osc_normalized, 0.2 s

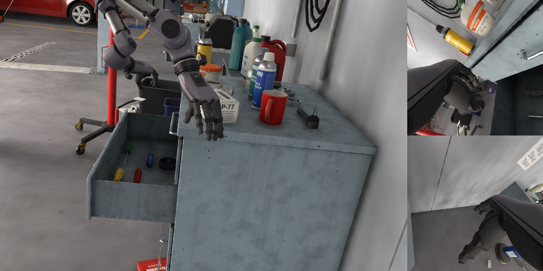R 617 93 404, 0 0 -100, 100 0 0, 96, tips 15 -12 123, 26 105 124, 5 106 125, -16 106 122, -40 102 103. L -45 389 310, -27 42 -87, -17 -91 -38, 38, tips 15 -20 124, 23 -73 126, 5 -74 125, -11 -40 67, -27 -37 60. Base. Camera 1269 -544 739, -66 66 -37, 67 74 11

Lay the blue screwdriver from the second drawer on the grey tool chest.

[0.000, 0.000, 0.000, 0.000, 0.000, 0.000, -1.00, 0.000, 0.000, 0.000, 0.000, 0.000, 0.000, 0.000, 0.000, 0.000, 0.000, 0.000, 0.000, 0.000, 0.000, 0.000, 0.000, 0.000, 0.000, 0.000, 0.000, 0.000, 0.20, 0.000, 0.000, 0.000, 0.000, 0.000, 0.000, 0.000, 0.000, 0.000, 0.000, 0.000, 0.000, 0.000, 0.000, 0.000, 0.198, -0.065, 0.054]
